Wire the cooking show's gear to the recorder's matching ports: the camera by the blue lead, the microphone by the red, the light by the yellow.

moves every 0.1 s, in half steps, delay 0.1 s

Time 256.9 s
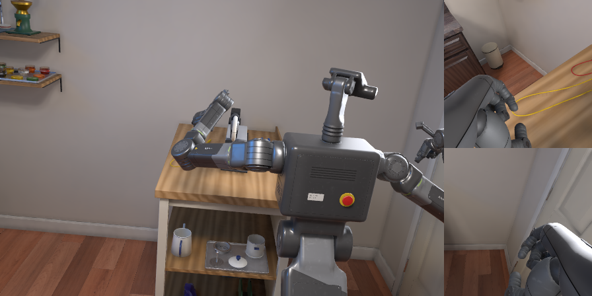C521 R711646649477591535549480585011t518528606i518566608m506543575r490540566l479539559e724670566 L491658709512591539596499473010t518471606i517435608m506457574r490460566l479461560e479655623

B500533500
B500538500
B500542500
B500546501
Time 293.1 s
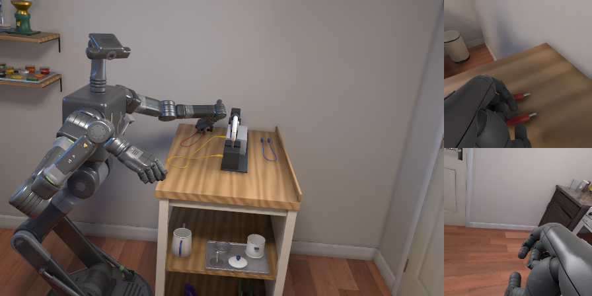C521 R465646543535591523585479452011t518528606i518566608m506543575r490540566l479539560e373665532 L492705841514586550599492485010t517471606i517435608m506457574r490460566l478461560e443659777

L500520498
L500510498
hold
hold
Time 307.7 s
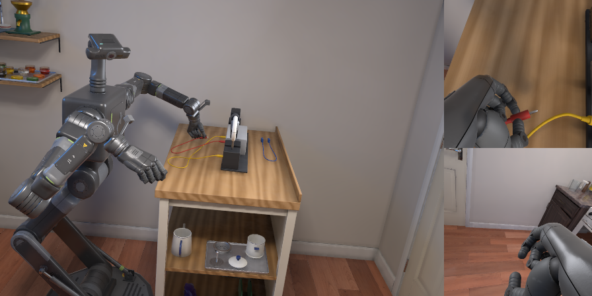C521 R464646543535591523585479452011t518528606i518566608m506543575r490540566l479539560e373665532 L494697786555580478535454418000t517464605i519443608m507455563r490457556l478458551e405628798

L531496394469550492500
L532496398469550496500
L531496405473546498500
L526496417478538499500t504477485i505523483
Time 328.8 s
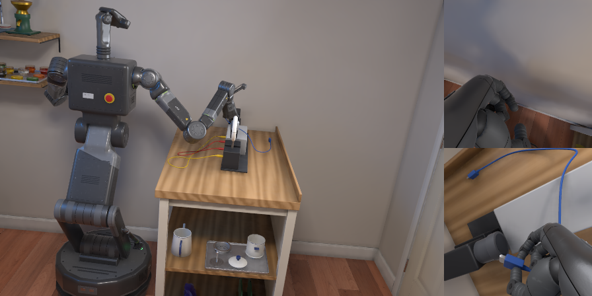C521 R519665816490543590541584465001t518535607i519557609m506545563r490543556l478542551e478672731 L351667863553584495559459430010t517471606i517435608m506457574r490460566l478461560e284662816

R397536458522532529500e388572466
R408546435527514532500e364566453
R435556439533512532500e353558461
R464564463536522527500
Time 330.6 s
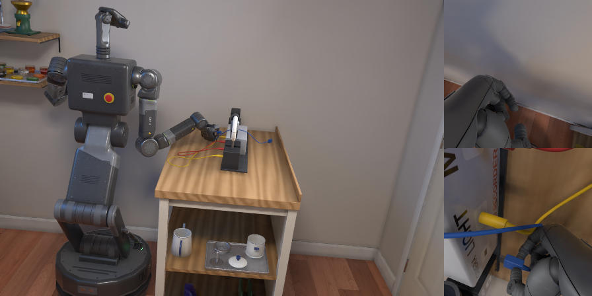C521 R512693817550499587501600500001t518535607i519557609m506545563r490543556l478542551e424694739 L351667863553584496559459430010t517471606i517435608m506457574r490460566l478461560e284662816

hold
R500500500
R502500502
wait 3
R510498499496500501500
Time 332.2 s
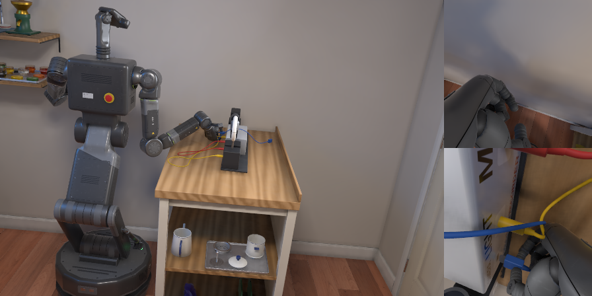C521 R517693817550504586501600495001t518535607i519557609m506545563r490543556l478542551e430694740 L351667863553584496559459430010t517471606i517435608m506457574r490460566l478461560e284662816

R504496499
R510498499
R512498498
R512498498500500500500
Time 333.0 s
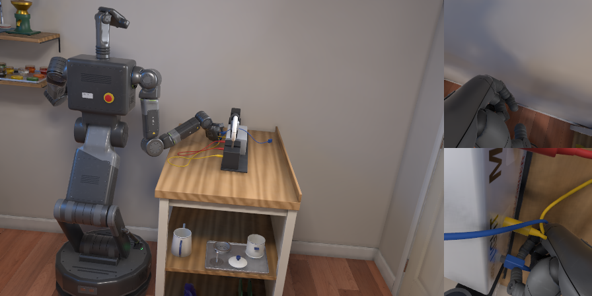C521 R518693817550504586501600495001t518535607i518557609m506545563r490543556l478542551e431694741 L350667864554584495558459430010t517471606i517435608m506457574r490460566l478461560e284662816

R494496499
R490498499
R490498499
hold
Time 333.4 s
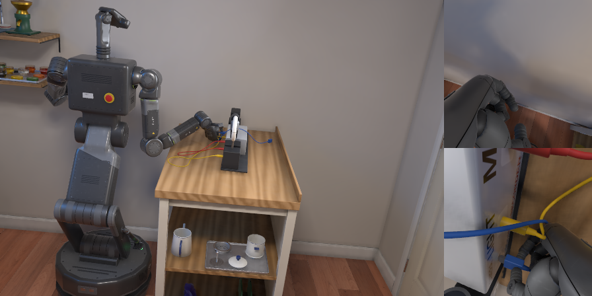C521 R517693816550504586502600495001t518535607i519557609m506545563r490543556l478542551e429694740 L351667863553584495559459430010t517471606i517435608m506457574r490460566l478461560e284662816

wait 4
R498498500
hold
hold
R498498502
hold
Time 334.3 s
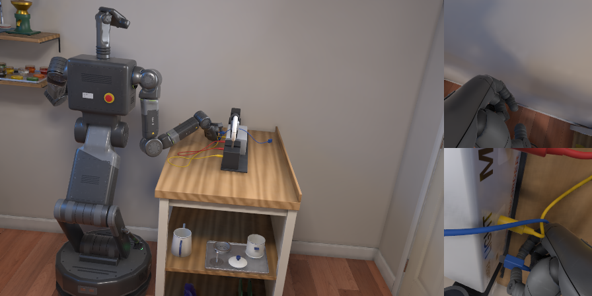C521 R517693817550504587502600494001t518535607i519557609m506545563r490543556l478542551e430694740 L351667863553584496559459430010t517471606i517435608m506457574r490460566l478461560e284662816

hold
hold
R500500500500500502500
R500500500501498504500
R506498499
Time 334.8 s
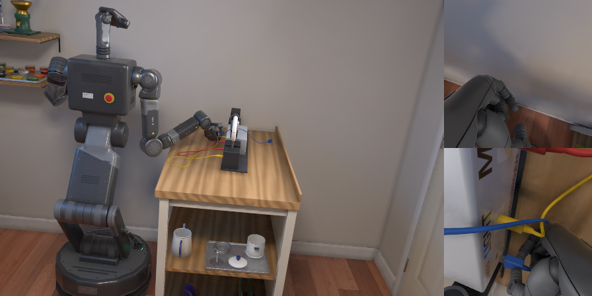C521 R517693817550504587501600494001t518535607i519557609m506545563r490543556l478542551e430694740 L351667863553584496559459430010t517471606i517435608m506457574r490460566l478461560e284662816

R510498499
R512498500
R512498500
R510498499
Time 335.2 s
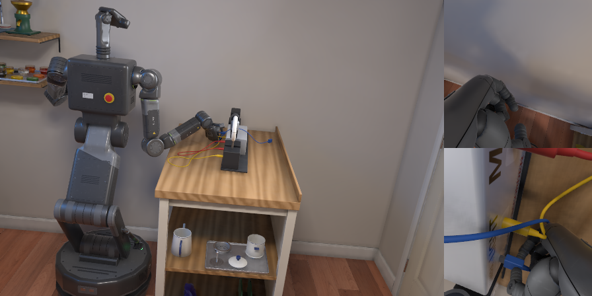C521 R518693817549505587500600495001t518535607i519557609m506545563r490543556l478542551e432694741 L351667863553584496559459430010t517471606i517435608m506457574r490460566l478461560e284662816

hold
hold
hold
R492496499e499500492
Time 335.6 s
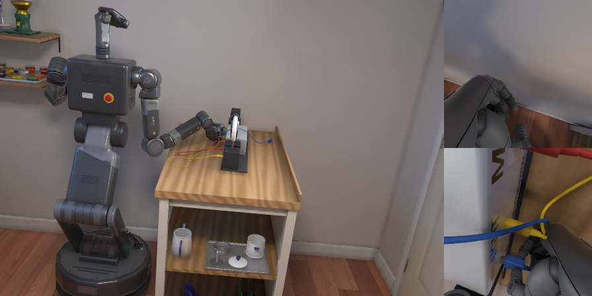C521 R518693817549505587500600495001t518535607i519557609m506545563r490543556l478542551e432694741 L350667863554584496558459430010t517471606i517435608m506457574r490460566l478461560e284662816

R476496499e484500490
R468496501e477500493
R470498502e477500495
R480498503
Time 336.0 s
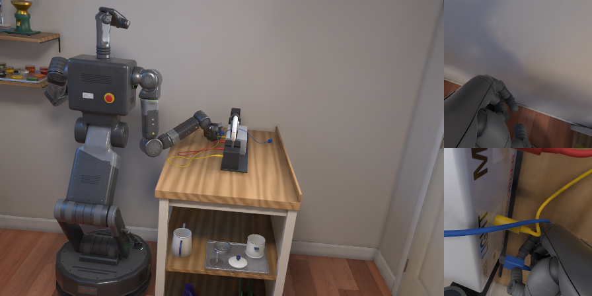C521 R514693817549505587500600495001t518535607i519557609m506545563r490543556l478542551e428694739 L351667863553584496559459430010t517471606i517435608m506457574r490460566l478461560e284662816

hold
hold
hold
R510498497499500504500
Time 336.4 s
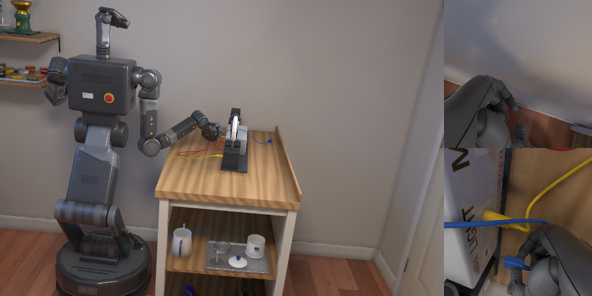C521 R512693817549505587500600494001t518535607i519557609m506545563r490543556l478542551e427694739 L351667863553584495559459430010t517471606i517435608m506457574r490460566l478461560e284662816

R520498495499502508500
R522498497501502508500
R518498499501502506500
hold
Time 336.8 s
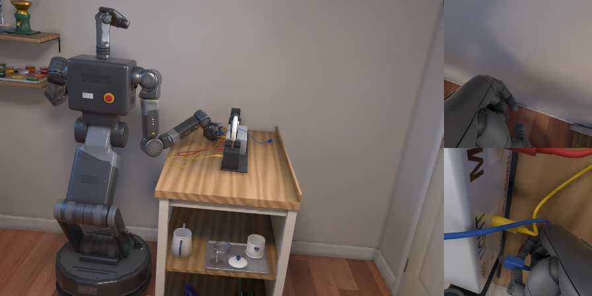C521 R516693816550507587495600495001t518535607i519557609m506545563r490543556l478542551e432694741 L351667863553584496559459430010t517471606i517435608m506457574r490460566l478461560e284662816

hold
hold
hold
R500498500498498498500
R506498499
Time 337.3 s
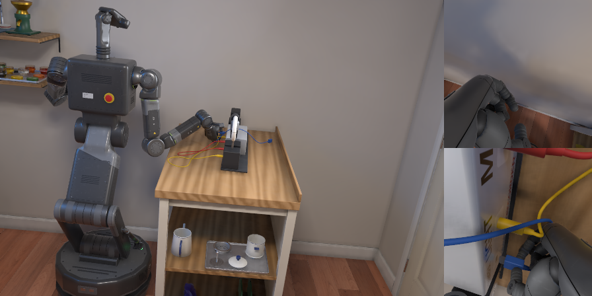C521 R517693816550508586495600494001t518535607i519557609m506545563r490543556l478542551e432694741 L351667863553584496559459430010t517471606i517435608m506457574r490460566l478461560e284662816

R510498499
R510498501
R510498501
hold
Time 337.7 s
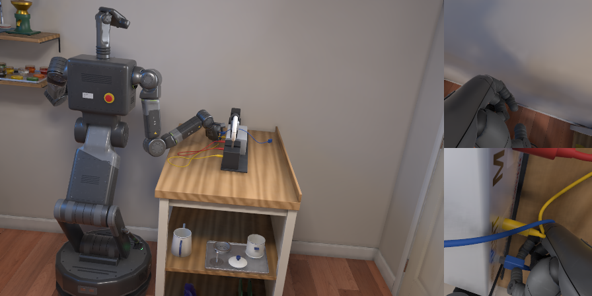C521 R518693817549508587495600494001t518535607i519557609m506545563r490543556l478542551e434694741 L351667863553584496559459430010t517471606i517435608m506457574r490460566l478461560e284662816

hold
hold
R510496499500500502500
R514496498501500504500
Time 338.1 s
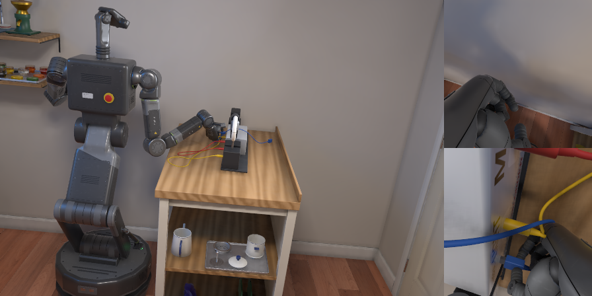C521 R518693817549508587494600494001t518535607i519557609m506545563r490543556l478542551e434694741 L350667863554584496559459430010t517471606i517435608m506457574r490460566l478461560e284662816

hold
hold
hold
hold
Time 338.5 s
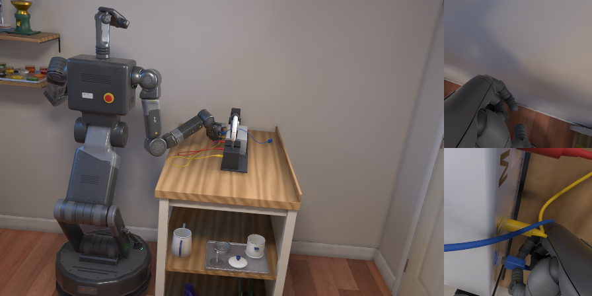C521 R519693817549509587493600494001t516536606i518558610m506545563r490543556l478542551e435694742 L350667864554584495558459430010t517471606i517435608m506457574r490460566l478461560e284662816

hold
hold
R510496497500504498500
R510496499500512498500t505523485i506476481
R508494499500518498500t504519489i504479485
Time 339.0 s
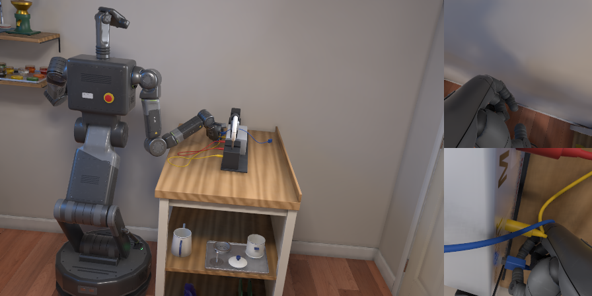C521 R519693816551509585493600494000t516536606i518558610m506545563r490543556l478542551e433694743 L350667864554584495558459430010t517471606i517435608m506457574r490460566l478461560e284662816

R508496499500520498500t504516491i504481487
R508496499499520496500t504515492i504482489
R508496499499522496500t503514492i503483489
R506496497500520498500t503513493i503484490e483500521
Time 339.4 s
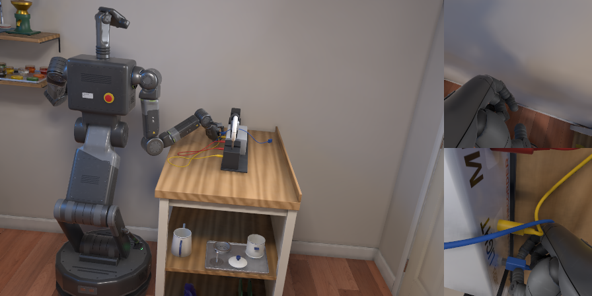C521 R520693817563508578493600495001t515536606i518558610m506545563r490543556l478542551e428695748 L350667864554584495559459430010t517471606i517435608m506457574r490460566l478461560e284662816

R508496497500516498500t503512494i503485491
R508494497500510498500
Ri502486491
Rt503511495
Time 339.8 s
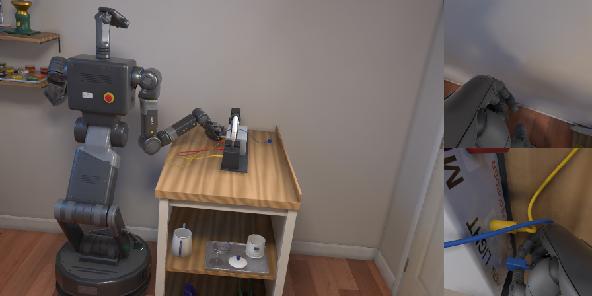C521 R520693816570508571493600496001t515536606i519558610m506545563r490543556l478542551e426695751 L350667864553584495558459430010t517471606i517435608m506457574r490460566l478461560e284662816

hold
hold
Ri503487492
hold
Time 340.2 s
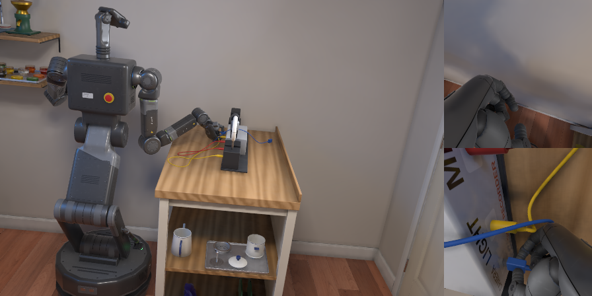C521 R520693816570508571493600495001t516535606i518557610m506545563r490543556l478542551e426695751 L350667864554584495558459430010t517471606i517435608m506457574r490460566l478461560e284662816

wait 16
R508498497
R510498497
R511496494
R509496495
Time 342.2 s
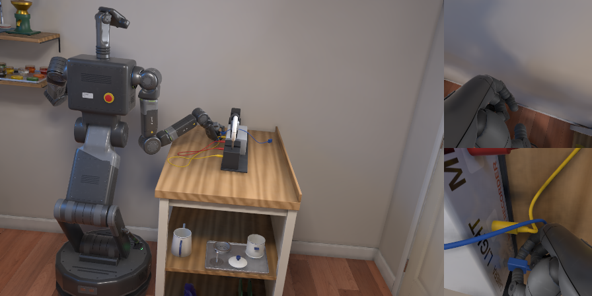C521 R521693816570508571493600496001t516535606i518557610m506545563r490543556l478542551e426695751 L350667864554584495558459430010t517471606i517435608m506457574r490460566l478461560e284662816

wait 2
Rt504517490i504481487m500500501r500499501l501499501
R506496499t505525483i506475480
Rt506527482i507473478
R506496501l500500499
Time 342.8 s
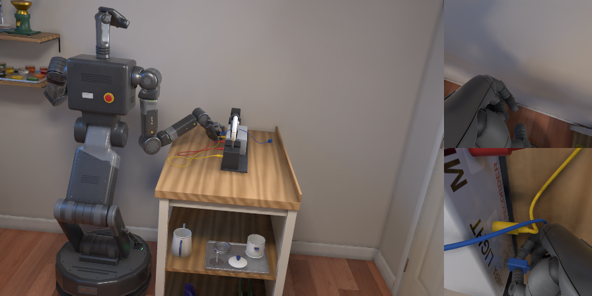C521 R521693816570508571493600495001t516535606i518557610m506545563r490542557l478541552e426695751 L350667864554584495558459430010t517471606i517435608m506457574r490460566l478461560e284662816

Rt506526481m500500499r500501499
R508498501t506526481
R510498501
R512496498
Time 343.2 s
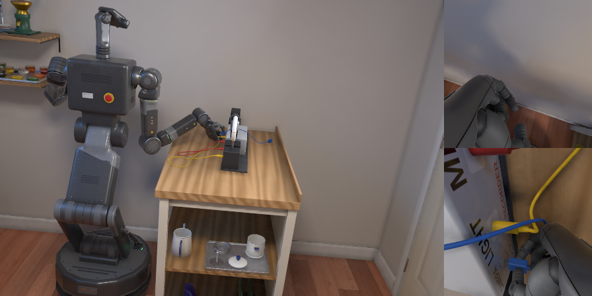C521 R521693816570508571493600496001t515536606i518558610m506545563r490543556l478541551e427695751 L350667863554584495558459430010t517471606i517435608m506457574r490460566l478461560e284662816

R514496498
R516496498
hold
hold
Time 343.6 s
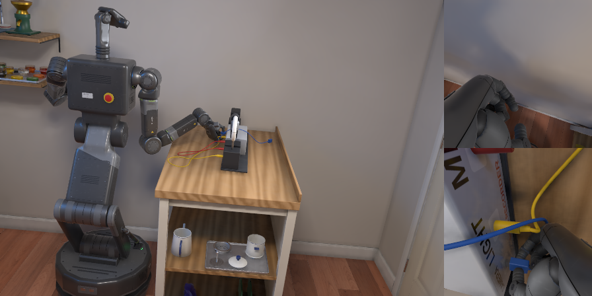C521 R522693816570508571493600496000t515536606i518558610m506545563r490543556l478541551e427695751 L350667864554584495558459430010t517471606i517435608m506457574r490460566l478461560e284662816

hold
hold
hold
hold
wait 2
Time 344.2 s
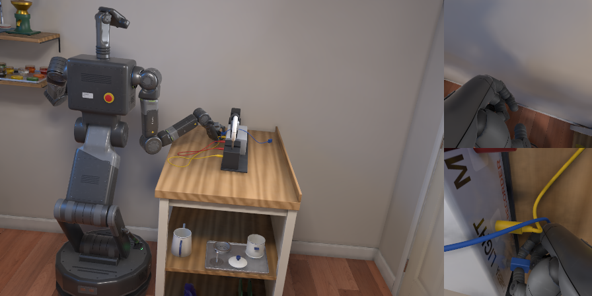C521 R522693816570508571493600496000t515537606i518558611m506545563r490543556l478541551e427695751 L350667864554584495558459430010t517471606i517435608m506457574r490460566l478461560e284662816

hold
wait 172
R490496499
R471498506499500496500e483502478
R448494518499494494500e485500452
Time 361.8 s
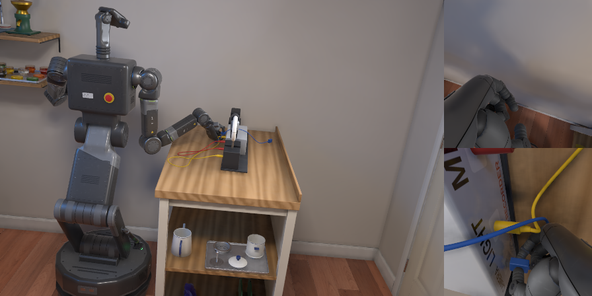C521 R520693817570507571494600496000t516536606i518558611m506545563r490543556l478541551e426695750 L351667864553584495559459430010t517471606i517435608m506457574r490460566l478461560e284662816

R438490529501486492500e493498449
R448490558503480493500e505498481
R470494585503476495500e516502528
R502500601504478499500
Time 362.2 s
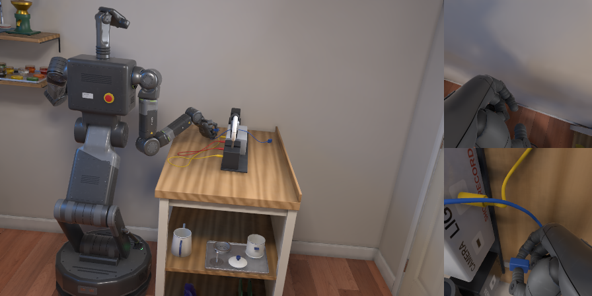C521 R509691828561503579499600497000t516536606i518558611m506545563r490543556l478541551e426695746 L350667863553584496558459430010t517471606i517435608m506457574r490460566l478461560e284662816

R529506603504482501500
R537508590504486501500
R533506572504488501500
R521504547
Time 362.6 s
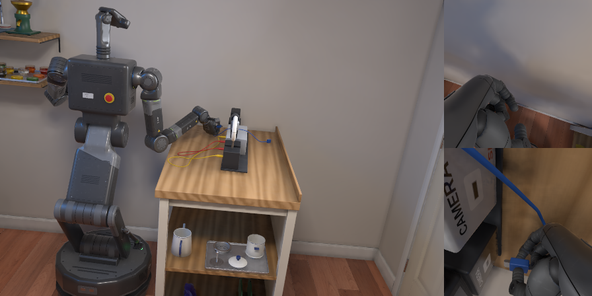C521 R515693848552501585498600499000t516536606i518558611m506545563r490543556l478541551e436694759 L351667864553584495559459430010t517471606i517435608m506457574r490460566l478461560e284662816

R514500530502496500500e527492516
R506500515e517496504
R503498504500498500500e508498501
hold
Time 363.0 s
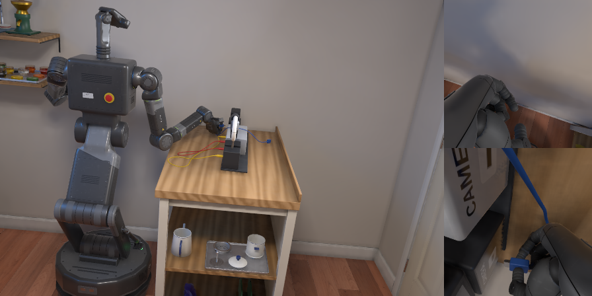C521 R517694852550501586498600500000t516536606i518558611m506545563r490543556l478541551e439693761 L351667864553584495559459430010t517471606i517435608m506457574r490460566l478461560e284662816

hold
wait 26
R504494497499504506500
R510492497496510513500
R512492496494512515500
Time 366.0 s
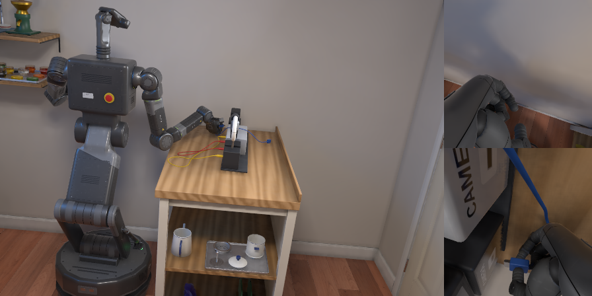C521 R518693851552503586495600499000t516536606i518558611m506545563r490543556l478541551e440692763 L351667864553584495559459430010t517471606i517435608m506457574r490460566l478461560e284662816

R512494496494510515500
R510494497496508513500
R508492499497508510500
hold
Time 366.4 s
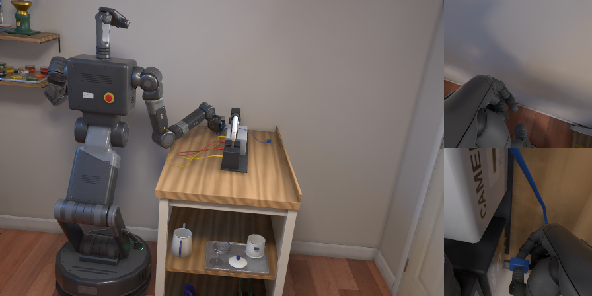C521 R521693851557511582485599496000t516536606i518558611m506545563r490543556l478541551e442691768 L351667864553584495559459430010t517471606i517435608m506457574r490460566l478461560e284662816

hold
hold
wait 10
R500500498498500500500
R502500500498498500500
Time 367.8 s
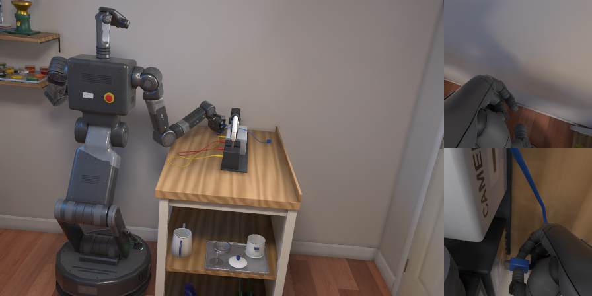C521 R521692851558513581484599496000t516536606i518558611m506545563r490543556l478541551e442691769 L351667864553584495559459430010t517471606i517435608m506457574r490460566l478461560e284662816

R504498499
R508498499
R510498499
R512498498
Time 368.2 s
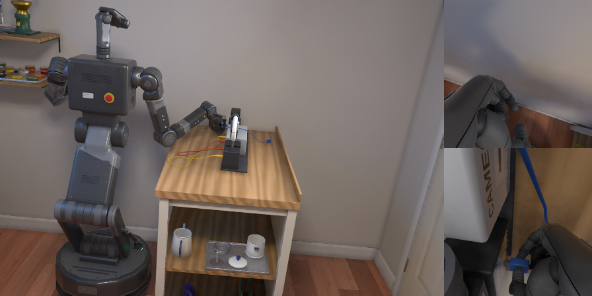C521 R522693851557513581484599495000t516536606i518558611m506545563r490543556l478541551e443690769 L351667864553584495559459430010t517471606i517435608m506457574r490460566l478461560e284662816

hold
hold
hold
hold
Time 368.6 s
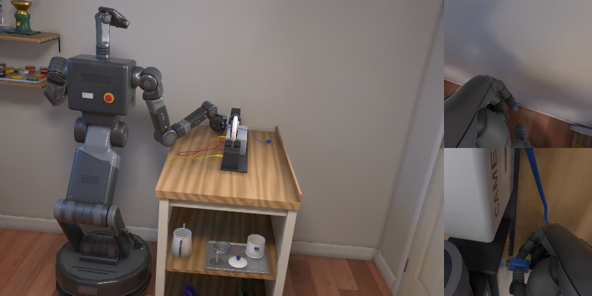C521 R523693851557513581484599495000t515536606i518558611m506545563r490543556l478541551e443690769 L350667864554584495559459430010t517471606i517435608m506457574r490460566l478461560e284662816

hold
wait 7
R510498499500502502500
R514496498501502504500
R514496498501500504500
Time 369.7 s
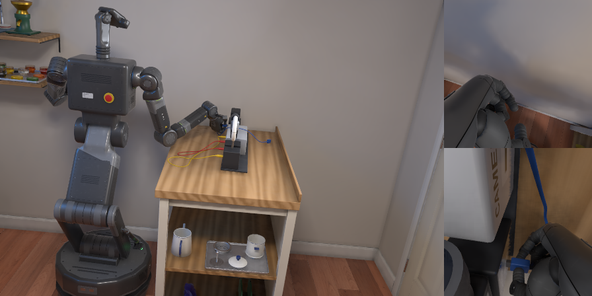C521 R523693851557514581482598495000t515537606i518558611m506545563r490543556l478541551e444690770 L350667864554584495558459430010t517471606i517435608m506457574r490460566l478461560e284662816

hold
R512498496
hold
R510498497
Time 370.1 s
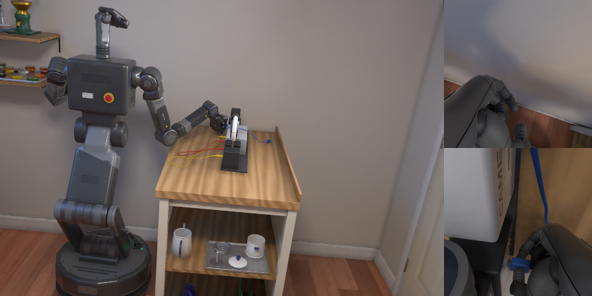C521 R523693851557515581481598495000t515537606i518558611m506545563r490543556l478541551e444690770 L350667864554584495558459430010t517471606i517435608m506457574r490460566l478461560e284662816

hold
R512498496
R518498497501502504500
R524496497499502508500
R530496496499502508500
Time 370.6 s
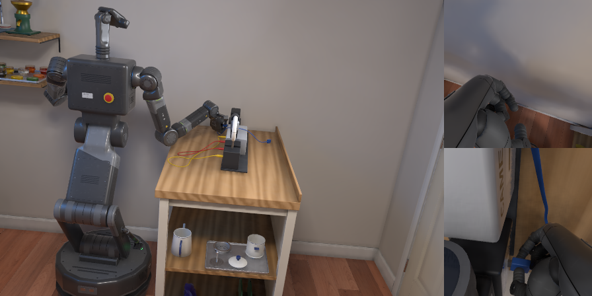C521 R524693851556517581478598495000t514537606i518558611m506545562r490543556l478541551e446689771 L350667864554584495558459430010t517471606i517435608m506457574r490460566l478461560e284662816

R530496496501500506500
Ri507472476e510494511
hold
R519496493500502500500
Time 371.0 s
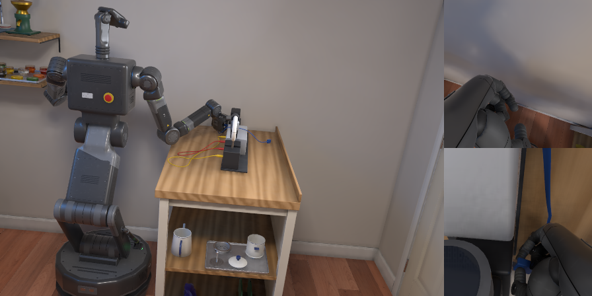C521 R525692852555518581475597495000t513537605i518559611m506545562r490543556l478541551e447688773 L350667864554584495558459430010t517471606i517435608m506457574r490460566l478461560e284662816

hold
hold
R521494489501502504500
R522492485501502508500e508492515
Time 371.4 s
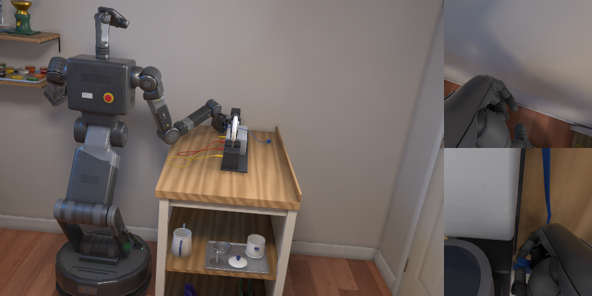C521 R525692852555519581473596495000t513537605i518559611m506545562r490543556l478541551e447688774 L350667864554584495558459430010t517471606i517435608m506457574r490460566l478461560e284662816

R522492485501502506500e506494515
hold
hold
hold
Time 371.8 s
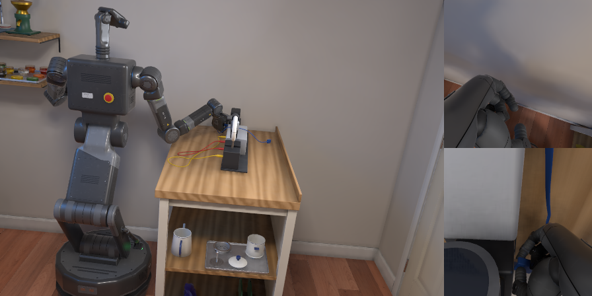C521 R525692852555521581470595495000t513538605i518560611m506545562r490543556l478541551e447687776 L350667864554584495558459430010t517471606i517435608m506457574r490460566l478461560e284662816

hold
R512498496t504513493i503482490
R501500504t500499500i500499500
R495502505497498490500i499501500
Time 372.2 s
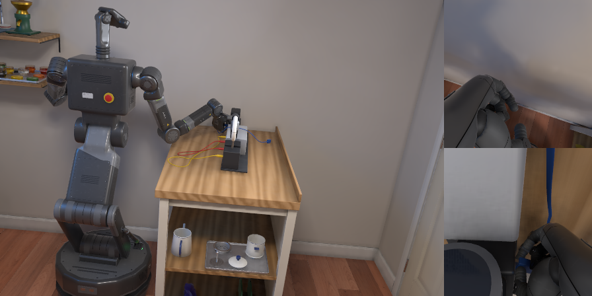C521 R526692851556521580471596496000t513538605i519559611m506545562r490543556l478541551e446687776 L350667864554584495558459430010t517471606i517435608m506457574r490460566l478461560e284662816

R492502501491492483500t499498500i499502500
R486500498491488477500t500498500i500502499
R477500497496486472500t500497500i500503499
R475500497504486471500t502494501i499505498m500499504r500498504l500500502
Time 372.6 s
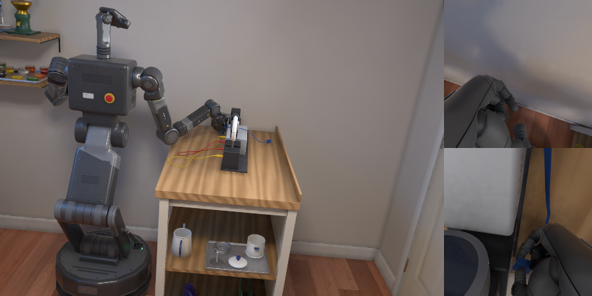C521 R523693852553516583486598490003t513536605i518562611m506545562r490543556l478541551e444689772 L351667864553584495558459430010t517471606i517435608m506457574r490460566l478461560e284662816

R475500496512488474500t503495501i499502498m500498507l500499503
R479498495518490483500t504497501i500500498m500499508r500498507l501498506
R483500494517492491500m500500506l500499503e485510464
R492498497512494496500i500499499m500500505
